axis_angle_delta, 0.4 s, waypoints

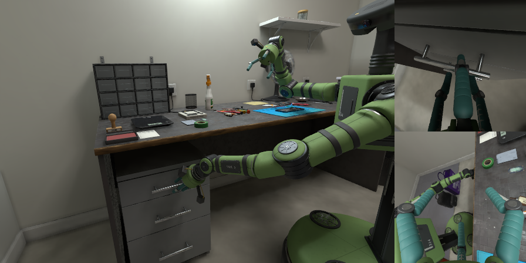R 449 -111 508, 27 79 -55, 94 -34 -3, 102. L 746 186 22, 72 -21 -66, -17 -98 13, 43. Camera 385 865 483, 35 -90 -27, -94 -35 -3

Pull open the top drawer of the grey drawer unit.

right position: 0.0 0.0 0.0; rotation: 0.79 0.34 0.51 0.1; gripper: 10.2
left position: 0.6 -0.2 -0.3; rotation: 0.44 -0.54 0.71 0.2; gripper: 4.2
